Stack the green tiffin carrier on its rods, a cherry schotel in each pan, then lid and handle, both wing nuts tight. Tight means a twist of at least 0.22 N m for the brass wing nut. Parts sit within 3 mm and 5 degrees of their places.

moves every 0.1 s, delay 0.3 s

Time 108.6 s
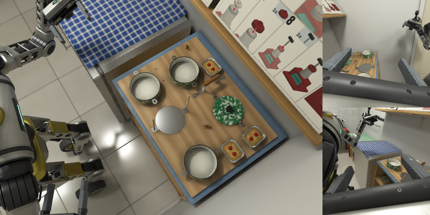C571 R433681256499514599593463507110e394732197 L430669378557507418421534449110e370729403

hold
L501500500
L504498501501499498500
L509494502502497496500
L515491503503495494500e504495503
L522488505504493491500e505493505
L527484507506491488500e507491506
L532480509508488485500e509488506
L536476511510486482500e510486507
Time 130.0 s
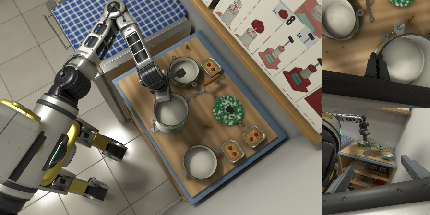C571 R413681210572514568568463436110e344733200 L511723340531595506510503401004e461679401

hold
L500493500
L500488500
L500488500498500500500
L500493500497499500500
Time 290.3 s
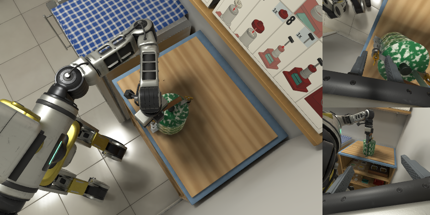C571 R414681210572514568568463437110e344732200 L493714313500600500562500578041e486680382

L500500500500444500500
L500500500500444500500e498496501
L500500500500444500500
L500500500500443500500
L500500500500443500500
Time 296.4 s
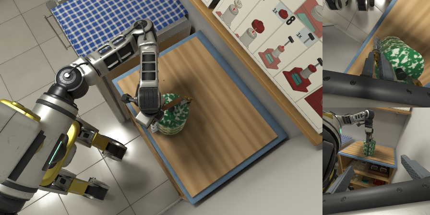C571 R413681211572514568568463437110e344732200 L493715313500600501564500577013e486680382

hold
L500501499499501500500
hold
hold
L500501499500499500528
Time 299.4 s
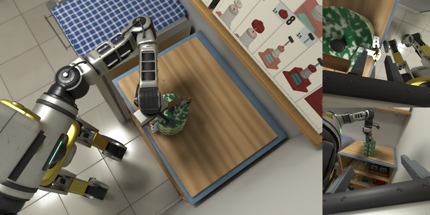C571 R414681210572514568568463437110e344732200 L493715313500600500436500423041e485676382

L500500500500444500500
L500500500500443500500e499495500
L500500500500443500500
L500500500500444500500
L500500500500444500500
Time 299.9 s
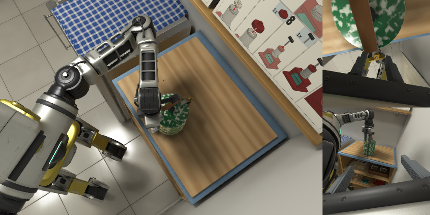C571 R414681210572514568568463437110e344732201 L493715313500600500523500403041e485676383

L500500500500444500500
L500500500500456500500
L500500500500478500500
hold
hold
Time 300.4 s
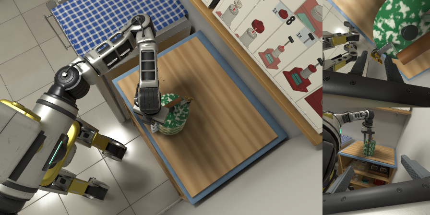C571 R414681210572514568568463437110e344732200 L493715313500600500595500469041e485675383

L500500500500500500460
hold
hold
hold
L500500500500504500500
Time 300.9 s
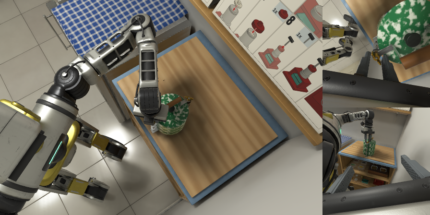C571 R414681210572514568568463437110e344732200 L493715313501600500598499480014e485675383

L500500500500524500500e500498499
L500500500500544500500
L500500500500554500500
L500500500500556500500
L499500501500557500500
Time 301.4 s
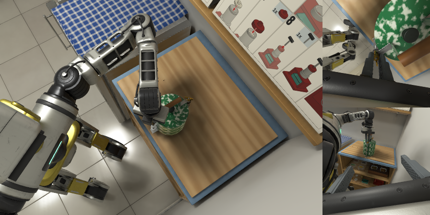C571 R414681210572514568568463437110e344732200 L493715312500600500591500458013e485674383

L499500501500557500500e499500501
L499500501500556500500
L500500500500556500500
L500500500500556500500
L500500500500557500500
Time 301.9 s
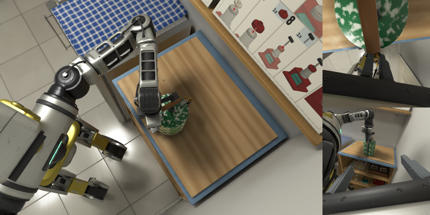C571 R414681210572514568568463437110e344732200 L493715312500600500510500401013e485675383

L500500501500557500500
L500500501500556500500e500500499
L501500501500556500500
L501500501500556500500
L501500501500556499500
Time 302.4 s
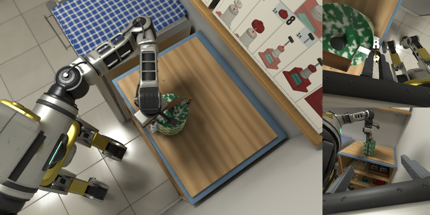C571 R414681210572514568568463437110e344732200 L493715312500600500420500441013e485677382

L501500501500557499500e500501499
L502500501500557499500
L502500501500556500500
L502500500500556500500e500499500
L502500500500556499500
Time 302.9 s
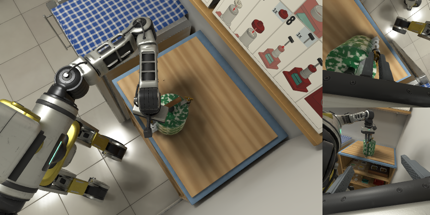C571 R413681210572514568568463437110e344732200 L492715312500600500408500539013e485678382

L502500500500556499500
L502500500500556500500
L502500500500556500500
L501500500500557499500
L501500500500557499500
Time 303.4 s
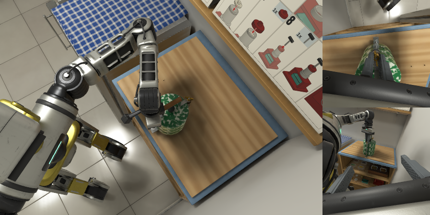C571 R413681210572514568568463437110e344732200 L493715313500600500487500599013e486679382

L501500500500556500500e501499499
L501500500500556500500
L501500500500553500500
L501500499500534500500
hold
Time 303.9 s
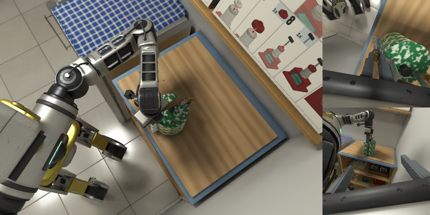C571 R413681211572514568568463437110e344732200 L493715313500600500579500562013e486680382

hold
hold
L500500500499500500528
hold
L500500500500500500500
hold
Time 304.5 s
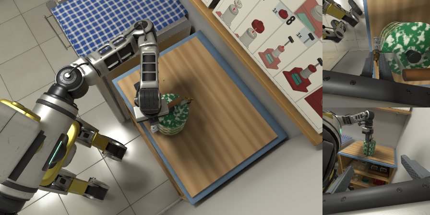C571 R413681211572514568568463437110e344732200 L493715313500600501597500526013e486680381

L500500500500487500500
L500500500500465500500
L500500500500450500500
L500500500500445500500e500495501
L500500500500444500500
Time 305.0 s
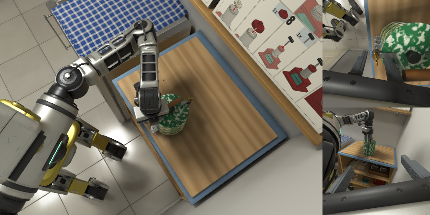C571 R414681210572514568568463437110e344732200 L493715313500600500595500532041e486680382

L500500500500443500500
L500500500500443500500
L500500500500444500500
L500500500500444500500
L500500500500444500500e498496501
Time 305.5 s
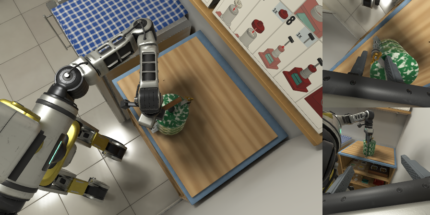C571 R414681210572514568568463437110e344732200 L493715313500600500525500597041e486679382

L500500500500444500500
L500499500500443500500
L500500500500443500500
L500500500500444500500
L499500500500444500500e498495502
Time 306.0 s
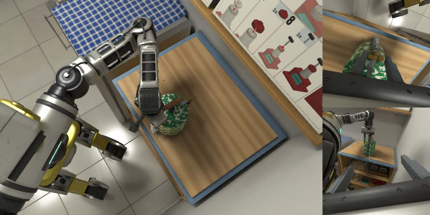C571 R414681210572514568568463437110e344732201 L493715313500600500430500571041e486678382

L500500500500444500500
L500500500500444499500
L500500500500443500500
L500500500500443500500
L500500500500444500500
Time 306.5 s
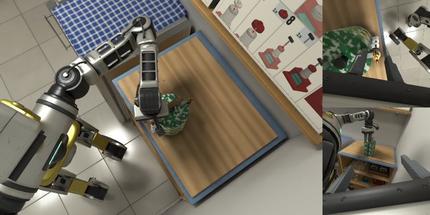C571 R413681210572514568568463437110e344732200 L493715313500600500406500466041e485677382

L500500500500444500500
L500500500500444500500e499495500
L500500500500444500500
L500500500500444500500
L500500500500444500500
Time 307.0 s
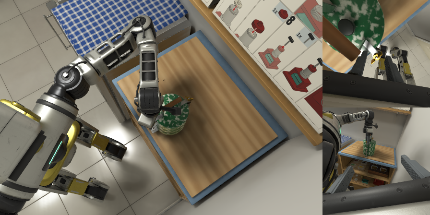C571 R414681210572514568568463437110e344732200 L493715313500600500472500404041e485677383

L500500500500443500500
L500500500500443500500
L500500500500444500500e499496501
L500500500500456500500
L500500500500478500500
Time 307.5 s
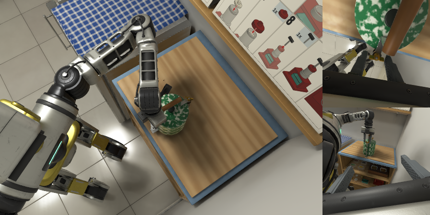C571 R414681210572514568568463437110e344732200 L493715313500600500568500427041e485675383

hold
hold
L500500500500500500460
L500500499
hold
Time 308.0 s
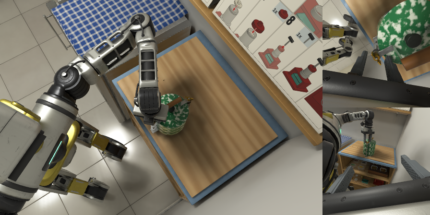C571 R414681210572514568568463437110e344732200 L493715313500600500598500480041e484674383

hold
hold
hold
L500500499500504501500
L500500499500524501500
L500500499500545500500
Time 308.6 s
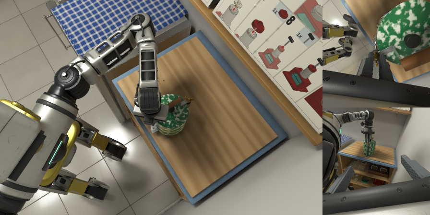C571 R414681211572514568568463437110e344732200 L493715313501600500598499480013e484674383

L500500499500554500500
L499500499500556500500
L499500500500557500500e500500499
L499500500500558500500
L498500500500557500500
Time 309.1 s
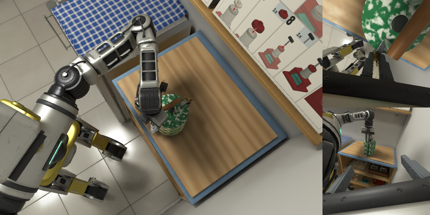C571 R414681211572514568568463437110e344732200 L493715312500600500567500426013e485675383

L499500500500557500500
L499500501500557500500
L499500501500557500500e499500501
L500500501500557500500
L500500501501557500500
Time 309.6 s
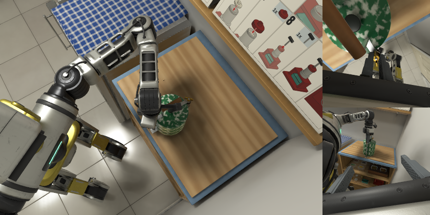C571 R414681210572514568568463437110e344732200 L493716312500600500470500405013e485676382

L501500501501556500500
L501500501500556500500
L501500501500556500500
L502500501500556500500e499499501
L502500501500556500500
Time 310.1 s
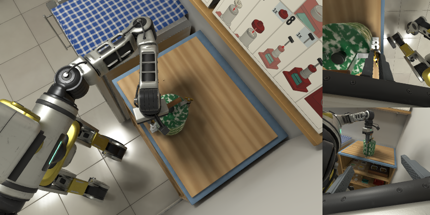C571 R413681210572514568568463437110e344732200 L493716312500600500402500478013e485677382

L502500501500556499500
L502500501500556499500
L502500501500556499500
L502500501500556500500
L502500500500557500500e501501500
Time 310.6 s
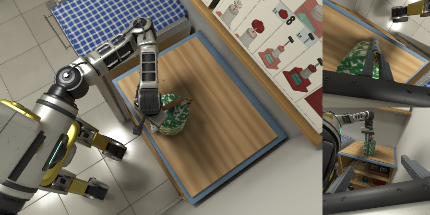C571 R413681210572514568568463437110e344732200 L493716312500600500431500573013e486678382

L502500500500557499500
L501500500500556499500
L501500500500556500500
L501500500500556500500e501499500
L501500499500556500500
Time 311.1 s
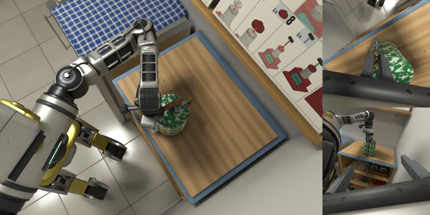C571 R413681210572514568568463437110e344732200 L493716312500600500528500596013e486679382

L500500499499553500500
L500500499499534500500
L500500499500513500500
hold
hold
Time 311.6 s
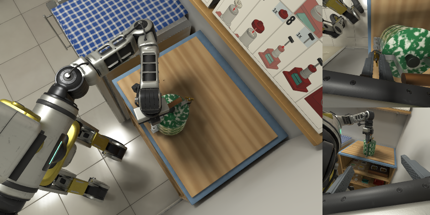C571 R414681211572514568568463437110e344732200 L493716313500600500595500531013e486680382

L499500499499500500528
hold
hold
hold
L500500500500496500500
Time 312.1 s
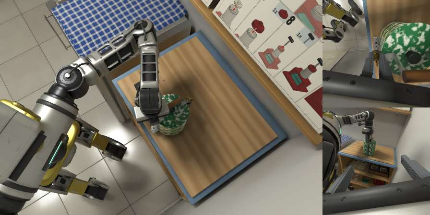C571 R414681210572514568568463437110e344732200 L493716313500600500597500526027e486680382

L500500500500478500500
L500500500500459500500
L500500500500449500500
L500500500500447500500
L500500500500448500500e501495500
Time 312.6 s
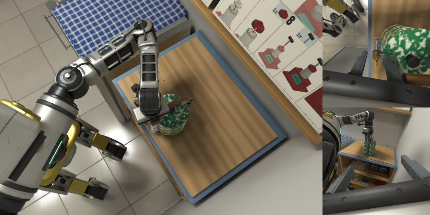C571 R414681210572514568568463437110e344732200 L493716312500600500589500546041e486680382

L500500500500448500500
L500500500500447500500
L500500500500447500500
L500500500500448500500
L500500500500448500500
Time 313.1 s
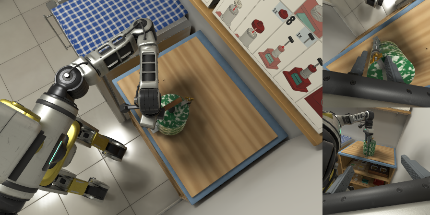C571 R414681210572514568568463437110e344732200 L493716312500600500513500599041e486679382

L500500500500447500500e498496502
L500500500500447500500
L500500500499447500500
L500500500499448500500
L500500500500448500500
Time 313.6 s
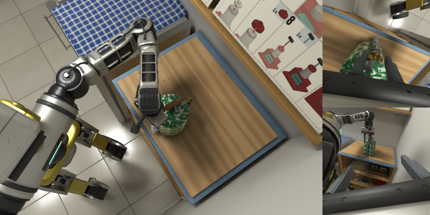C571 R414681210572514568568463437110e344732200 L493716312500600501425500567041e486678382

L500500500500451500500
L500500500500469500500
L500500500500488500500
hold
hold
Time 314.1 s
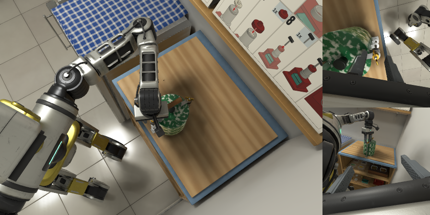C571 R414681210572514568568463437110e344732200 L493716312500600500402500482041e485678382

L500500500500501500460
hold
L501500500
hold
hold
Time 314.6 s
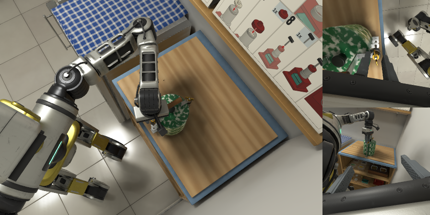C571 R414681210572514568568463437110e344732200 L493716312500600500403500478014e485678382

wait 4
L500501500
L500503500e499497500
L500504500
L500505500
hold
hold
L500506500500510500500
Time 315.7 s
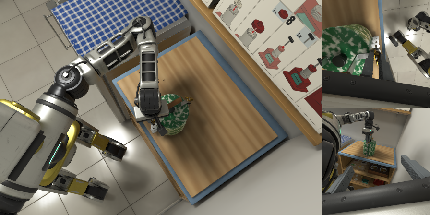C571 R413681210572514568568463437110e344732200 L493716312500600500402500478013e485677382

L500506500500521500500
L500506500500526501500
L500506500500527501500
L500506500500527500500
L500506500501526500500
L500506500501524500500
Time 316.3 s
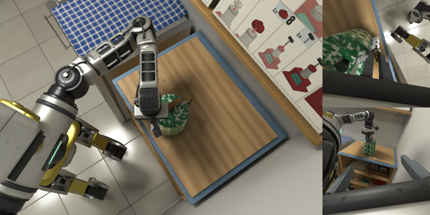C571 R413681210572514568568463437110e344732200 L493716312500600500400500501013e485678382

L500506500500521501500
L500506500500519501500
L500506500500519501500
L500506500500519500500
L500506500500518500500
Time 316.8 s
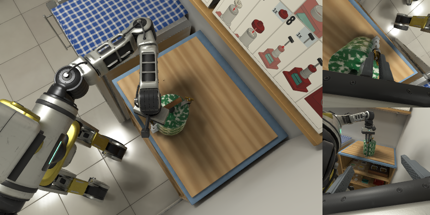C571 R413681210572514568568463437110e344732200 L493716312501600500410500544013e485678382

L500506500500512500500
hold
hold
L500506501500509501500
L500506501500516501500e500500501
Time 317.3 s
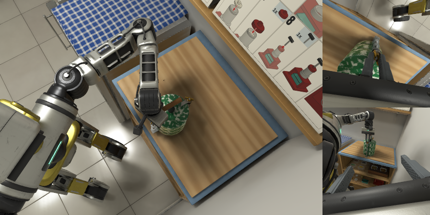C571 R413681210572514568568463437110e344732200 L493716312501600500426501567013e485679382

L500506500501519501500e500500501
L500506500501519500500
L500506501500513500500
hold
hold
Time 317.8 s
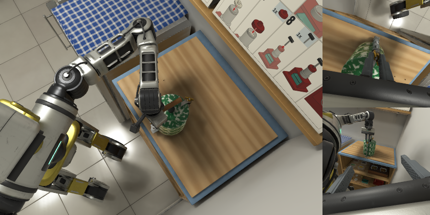C571 R413681210572514568568463437110e344732201 L493716312500600500438500578013e485678382

L500506501501507501500
L500506501501511501500
L500506501500513501500
L500506501500513500500
hold
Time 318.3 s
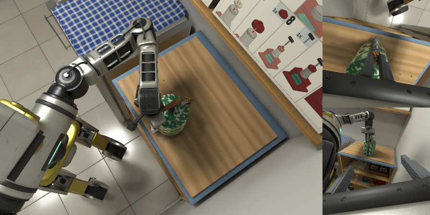C571 R413681210572514568568463437110e344732201 L493716312501600500447501585014e485679382

L500506500501505501500
L500506500501502501500
hold
L501500500500500500500
hold
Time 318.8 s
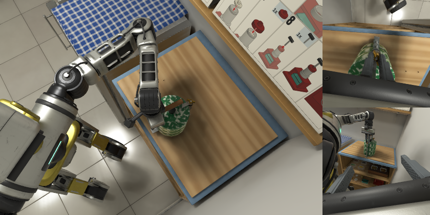C571 R413681210572514568568463437110e344732201 L493716312500600500460501591014e485679382

hold
hold
L500500500500500500500
hold
hold
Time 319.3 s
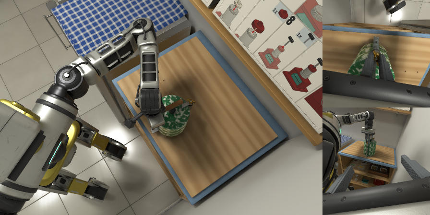C571 R413681210572514568568463437110e344732201 L493716312500600500459500591014e486679382

hold
L500500500500501500522
hold
hold
hold
hold
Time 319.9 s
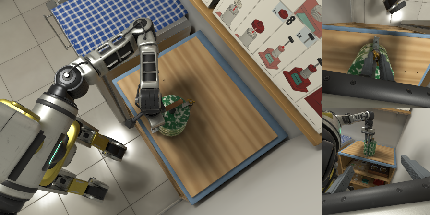C571 R414681210572514568568463437110e344732201 L493716312500600500458500591031e485679382

L500500500500499500500
L500500500500498500500
L500498500500497500500
L500495500500494500500
L500493500500493500500
L500493500500494500500
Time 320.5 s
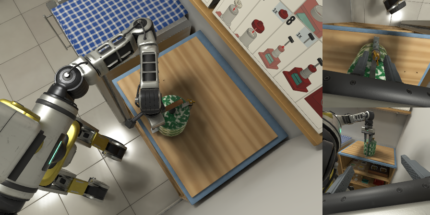C571 R414681210572514568568463437110e344732201 L493716312500600500456500590035e486679382

L500495500500496500500
hold
hold
L499500501
L497495508
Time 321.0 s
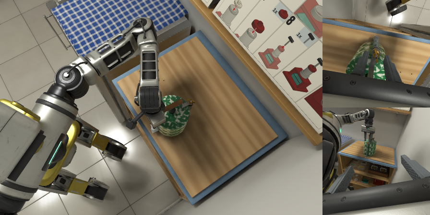C571 R414681210572514568568463437110e344732201 L493713312500600500449500586035e486678382

L496489517500498500500
L497487530500488500500
L499489541501476500500
L505492545500466500500
L511495544500460500500
L520497538500457501500
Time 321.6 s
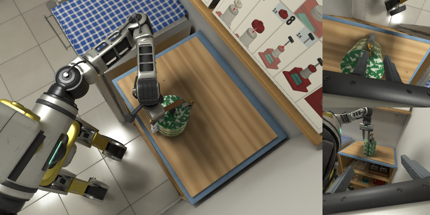C571 R414681210572514568568463437110e344732201 L492709319500600500443500582035e481677387

L527498531501457501500
L534499520501458500500
L539500509501458499500
L543501497500457499500
L545502487500457500500e530499477
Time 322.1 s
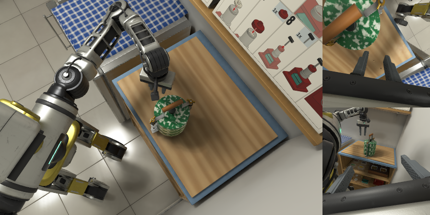C571 R413681210572514568568463437110e344732201 L500707341499600500403500523035e466677399

L541504479500459500500e531497474
L535506476501462499500
L525508478501473499500
L516508483500485499500
L508506490500493499500
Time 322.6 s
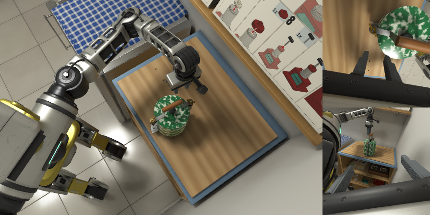C571 R414681210572514568568463437110e344732201 L522707339499600499415499448035e477677390

hold
hold
hold
L501505499500500500500
L502511498500498500500
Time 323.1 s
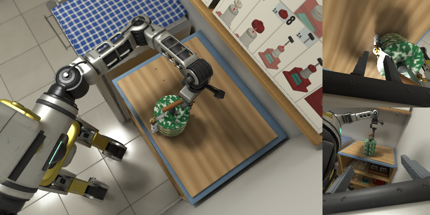C571 R414681210572514568568463437110e344732200 L529710332500600500433500425035e484677383

L502513498
L501511499
L500507500
hold
hold
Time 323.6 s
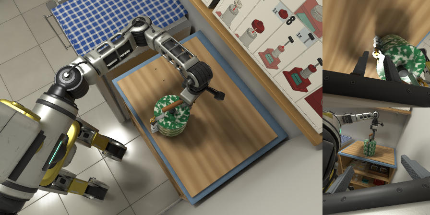C571 R414681210572514568568463437110e344732200 L530714331500600500435500424035e484678383

hold
L500500500500500500464
hold
hold
hold
